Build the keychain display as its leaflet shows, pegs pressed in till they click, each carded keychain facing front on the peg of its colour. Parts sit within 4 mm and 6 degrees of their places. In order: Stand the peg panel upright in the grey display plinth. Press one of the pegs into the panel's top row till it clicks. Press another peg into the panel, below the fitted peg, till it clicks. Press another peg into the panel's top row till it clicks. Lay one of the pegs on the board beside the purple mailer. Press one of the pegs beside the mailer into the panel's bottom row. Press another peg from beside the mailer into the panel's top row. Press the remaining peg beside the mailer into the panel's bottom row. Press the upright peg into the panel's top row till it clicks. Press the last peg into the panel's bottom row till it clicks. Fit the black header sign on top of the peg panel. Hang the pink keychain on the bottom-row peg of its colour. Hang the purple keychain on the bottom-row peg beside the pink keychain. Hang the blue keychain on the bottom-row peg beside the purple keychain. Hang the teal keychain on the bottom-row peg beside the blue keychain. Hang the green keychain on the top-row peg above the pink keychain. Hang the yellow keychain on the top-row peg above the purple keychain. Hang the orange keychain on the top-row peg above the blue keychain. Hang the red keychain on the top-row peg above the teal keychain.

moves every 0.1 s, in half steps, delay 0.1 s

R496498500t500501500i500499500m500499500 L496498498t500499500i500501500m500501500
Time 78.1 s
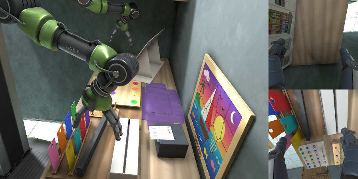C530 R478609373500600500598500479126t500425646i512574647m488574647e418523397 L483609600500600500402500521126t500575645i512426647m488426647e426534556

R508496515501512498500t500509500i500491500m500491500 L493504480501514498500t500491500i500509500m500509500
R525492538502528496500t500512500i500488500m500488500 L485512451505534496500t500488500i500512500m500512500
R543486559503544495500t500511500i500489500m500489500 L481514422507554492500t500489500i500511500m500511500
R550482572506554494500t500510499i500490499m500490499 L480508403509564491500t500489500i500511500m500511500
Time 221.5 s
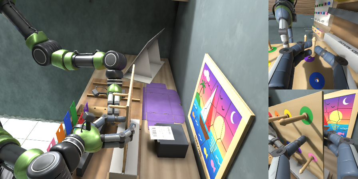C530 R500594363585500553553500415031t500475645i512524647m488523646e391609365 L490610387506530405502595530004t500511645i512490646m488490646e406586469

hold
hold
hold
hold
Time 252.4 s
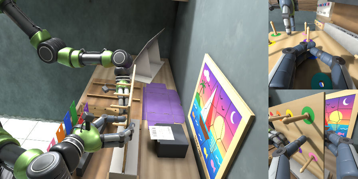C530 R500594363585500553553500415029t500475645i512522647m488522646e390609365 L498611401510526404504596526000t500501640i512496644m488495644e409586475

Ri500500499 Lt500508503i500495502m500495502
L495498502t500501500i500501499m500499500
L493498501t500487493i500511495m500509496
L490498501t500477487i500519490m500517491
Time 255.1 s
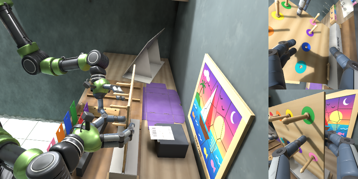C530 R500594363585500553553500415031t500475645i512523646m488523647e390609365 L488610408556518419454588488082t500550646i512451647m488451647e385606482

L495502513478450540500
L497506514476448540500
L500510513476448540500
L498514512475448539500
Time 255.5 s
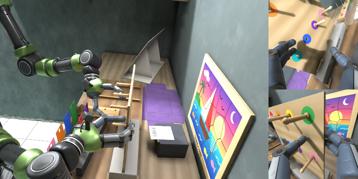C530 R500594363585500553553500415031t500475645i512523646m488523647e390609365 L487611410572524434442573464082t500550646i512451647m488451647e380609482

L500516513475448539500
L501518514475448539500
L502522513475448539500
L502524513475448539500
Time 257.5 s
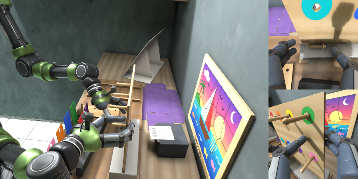C530 R499594363585500553553500415031t500475645i512523646m488523647e390609365 L497630417575565493485506401082t500550646i512451647m488451647e381607477

L521520500499500502500
L525524500
L521518500
L511512501
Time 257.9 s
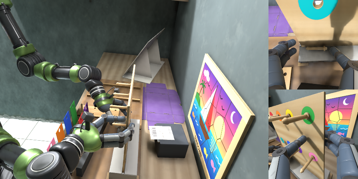C530 R500594363585500553553500415031t500475645i512523646m488523647e390609365 L500633417575566492485506401082t500550646i512451647m488451647e383606476

hold
hold
hold
hold
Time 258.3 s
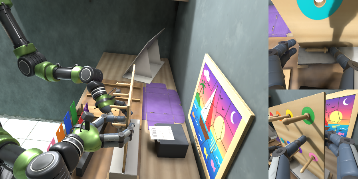C530 R499594363585500553553500415031t500475645i512523646m488523647e390609365 L501633417575566492485505401082t500550646i512451647m488451647e384605476

L500500504t500497500i500503500m500504500
L500500509503502499500t500489500i500511500m500511500
L500500513t500499500i500500499m500500499
L499500515503504499500t500496500i500502500m500502500
L499502515503504499500t500496500i500502500m500502500
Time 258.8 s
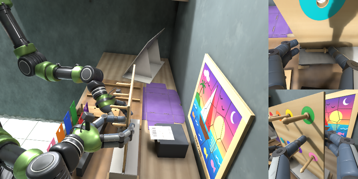C530 R500594363585500553553500415031t500475645i512523646m488523647e390609365 L501633418575566492484506401074t500547646i512455647m488456647e384605476

L497502514503504499500
hold
Lt500496500i500503500m500502500
Lm500502500
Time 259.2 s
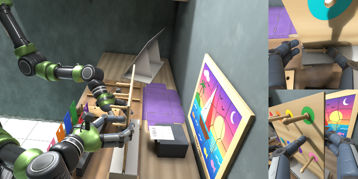C530 R499594363585500553553500415031t500475645i512523646m488523647e390609365 L501633419575565491482506402068t500544646i512458647m488459647e384606477

Lt500496500i500502500m500502500
Li500502500m500502500
Lt500496500m500502500
Lt500496500i500502500m500502500
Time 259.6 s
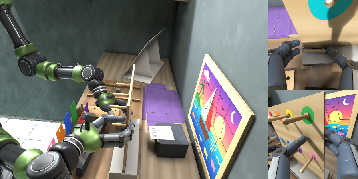C530 R500594363585500553553500415031t500475645i512523646m488523647e390609365 L501633419575565490482506402065t500542646i512460647m488461647e384606477

Li500502500m500502500
Lt500496500i500502500m500502500
Li500502500m500502500
Lt500496499i500502499m500502499
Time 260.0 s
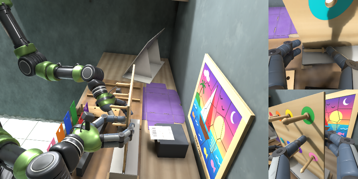C530 R500594363585500553553500415031t500475645i512523646m488523647e390609365 L501633419575565490482506402061t500540646i512462647m488463647e384606477

Lt500499500i500499500m500499500
L498500504500502500500t500499500i500499500
L500500504497506501500
L500498504496508500500
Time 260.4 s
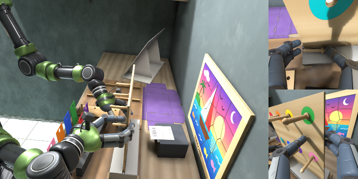C530 R500594363585500553553500415031t500475645i512523646m488523647e390609365 L501633419575565490482506402060t500539645i512462647m488463647e384606477

L500498504496506500500
L498498504
hold
hold
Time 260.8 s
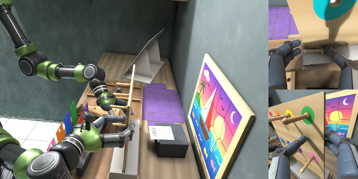C530 R500594363585500553553500415031t500475645i512523646m488523647e390609365 L501634420575565486479504402059t500539646i512462647m488462647e384606478

L498498499t500497500i500503500m500503500
L498498499502500501500i500502500m500502500
Lt500496500i500503500m500503500
L498498499t500499500i500501500m500501500
Lt500496499i500503499m500503499
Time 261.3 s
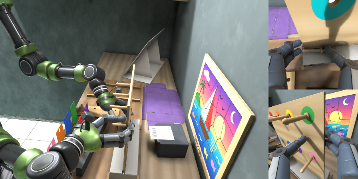C530 R500594363585500553553500415031t500475645i512523646m488523647e390609365 L501634419574565487478505402056t500537646i512464647m488464647e384606478

hold
Li500503500m500504500
Lm500504500
hold
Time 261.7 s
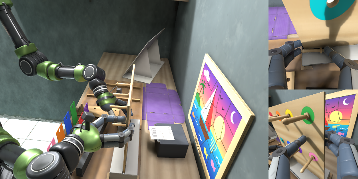C530 R500594363585500553553500415031t500475645i512523646m488523647e390609365 L501634419574566487478505402052t500534645i512467646m488464647e384606478

Lt500499500m500503499
Li500499500m500503500
Lm500502500
L496496503t500500501
L495492504
L492488511
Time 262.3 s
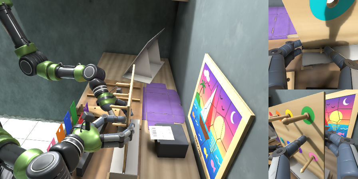C530 R500594363585500553553500415031t500475645i512523646m488523647e390609365 L501633419574566487478505402053t500535646i512467646m488464647e384606478

L487484520t500499500
L483482543500498500500
L483484573499496502500
L488488594493486510500
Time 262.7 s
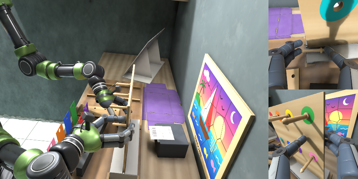C530 R500594363585500553553500415031t500475645i512523646m488523647e390609365 L500631423574566487479505402053t500536646i512466646m488465647e383607479

L496492596481470522500
L505496587473454533500
L510498578468444542500
L513500573466440546500
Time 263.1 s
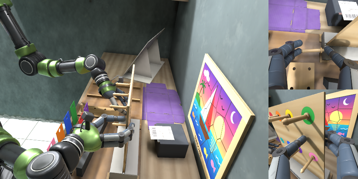C530 R500594363585500553553500415031t500475645i512523646m488523647e390609365 L499631438568573492495494400053t500535646i512466646m488465647e381609484

L514500571465440545500
L514502571465438545500
L512502570465438545500
L512502570464438546500
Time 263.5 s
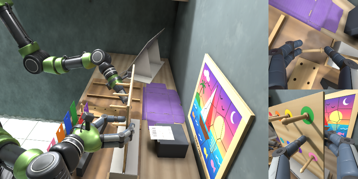C530 R500594363585500553553500415031t500475645i512523646m488523647e390609365 L501631449549587496531479407053t500535646i512466646m488465647e386607486

L511504572464440546500
L512504570465440545500
L511506572466438546500
L514506571466438546500
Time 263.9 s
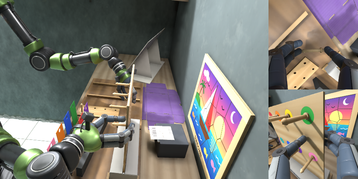C530 R500594363585500553553500415031t500475645i512523646m488523647e390609365 L503632460528596491565474428053t500535646i512466646m488465647e392603489

L516506572466438546500
L518510571465438545500
L523512571465438545500
L523520562471448537500
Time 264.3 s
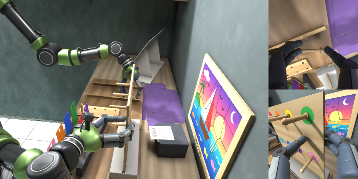C530 R500594363585500553553500415031t500475645i512523646m488523647e390609365 L506634470508597479590484459053t500535646i512466646m488465647e399598493

L516528547481466526500
L508530527491482513500
hold
L499508506
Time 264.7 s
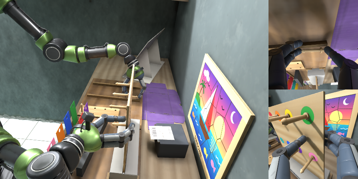C530 R500594363585500553553500415031t500475645i512523646m488523647e390609365 L508639477499595469597494478053t500535646i512466646m488465647e405593497

hold
hold
hold
L498500499501500503500
L498500499502500505500
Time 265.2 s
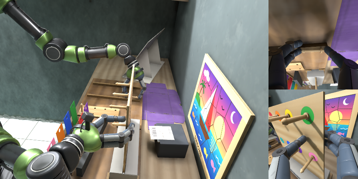C530 R500594363585500553553500415031t500475645i512523646m488523647e390609365 L508639478499595469598494479053t500535646i512466646m488465647e405593498

L498500499501500507500
L498502499501500507500
hold
hold
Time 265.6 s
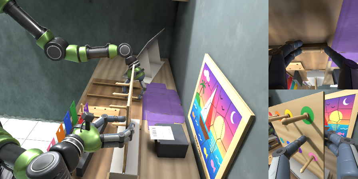C530 R500594363585500553553500415031t500475645i512523646m488523647e390609365 L509640477495595469598498479053t500536646i512466646m488465647e407592497

Lm500501500
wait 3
Lt500498499
Lt500499499i500499500
Lt500501500i500497500m500499500
Lt500503500i500496500m500497500
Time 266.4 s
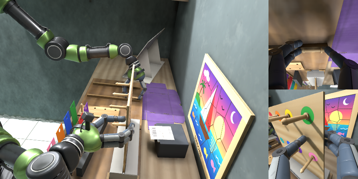C530 R500594363585500553553500415031t500475645i512523646m488523647e390609365 L509640477495595469598499479054t500536645i512466646m488465647e407591497

hold
Lt500503500
Lm500497500
Lt500502500i500499500m500497500
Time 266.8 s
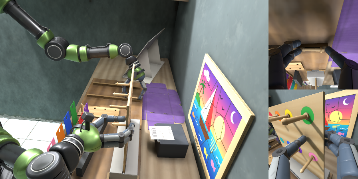C530 R500594363585500553553500415031t500475645i512523646m488523647e390609365 L508640477495595469598499479058t500538645i512463646m488464647e408591497

Lm500497500
L497496501m500497500
Lt500499500
Lt500499500m500499500
Lm500501500
hold
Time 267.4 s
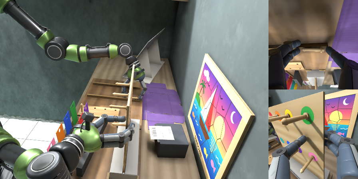C530 R500594363585500553553500415031t500475645i512523646m488523647e390609365 L508640477495595469598499479060t500539645i512462646m488461647e407591497

hold
L498490504m500501500
L498480504
L498466504
L497458501
L497464501
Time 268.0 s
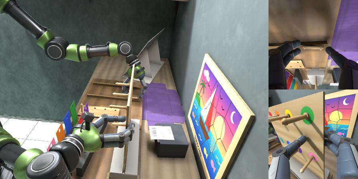C530 R500594363585500553553500415031t500475645i512523646m488523647e390609365 L508637477495595469598499479060t500539645i512462646m488462647e408591497

hold
hold
hold
hold
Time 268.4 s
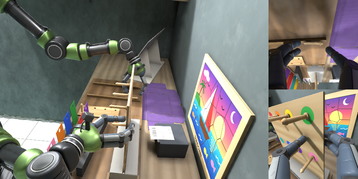C530 R500594363585500553553500415031t500475645i512523646m488523647e390609365 L508633477495595469598499479060t500539645i512462646m488462647e408591497

L494496499516536495500t500496500i500504500m500504500
L490494497535572489500t500488500i500512500m500512500
L488490493551602486500t500488500m500512500
L488490493554612484500t500488500i500512500m500512500
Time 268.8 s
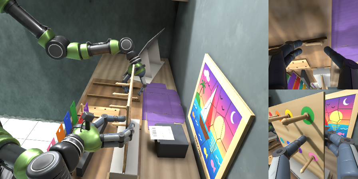C530 R500594363585500553553500415031t500475645i512523646m488523647e390609365 L508633477492598481591499459047t500532646i512469647m488468647e409589496

L489490494556616485500t500488500i500512500m500512500
L490490497554618484500t500499500i500501500m500501500
L491488495553620486500t500496499i500503499m500503499
L493490496552620487500t500495500i500505500m500506500
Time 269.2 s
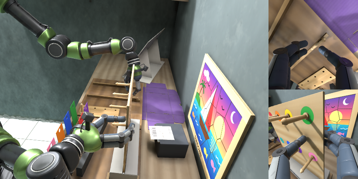C530 R500594363585500553553500415031t500475645i512523646m488523647e390609365 L506632477500599515550513414028t500523646i512478647m488477647e412586491

L495490497551620489500t500495499i500504499m500504499
L498492499550620491500i500502500
L502490501549622493500t500500501m500501500
L504492502548622494500t500498500i500501500m500502500
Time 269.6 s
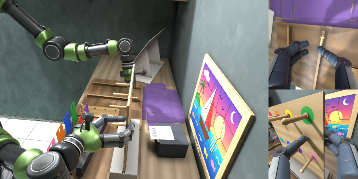C530 R500594363585500553553500415031t500475645i512523646m488523647e390609365 L506630477524591535491538408019t500518645i512482646m488482646e411587487

L507494504548622496500t500499501i500502501m500502501
L510494503547622498500t500498499i500501500m500501500
L512496502546622500500t500497499i500502500m500501500
L512498502546624502500t500501500m500501500
